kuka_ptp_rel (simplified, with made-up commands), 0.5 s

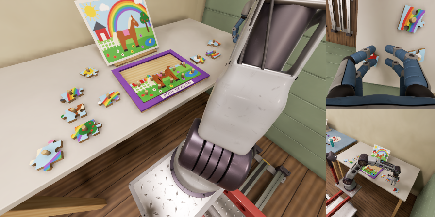R joints 63 25 84 0 71 -79, 576 -521 77, 0 0 -100, 96 28 0, 20, tips 18 -18 146, 18 18 147, -18 18 147, -18 -18 147. Torso joints 124. Base. Camera 302 146 328, 49 -36 -79, -59 -81 0

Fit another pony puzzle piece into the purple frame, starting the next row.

PTP_REL {A1 4.44, A2 8.73, A3 -12.80, A4 -0.06, A5 3.81, A6 8.42}
GRIP(20.5)
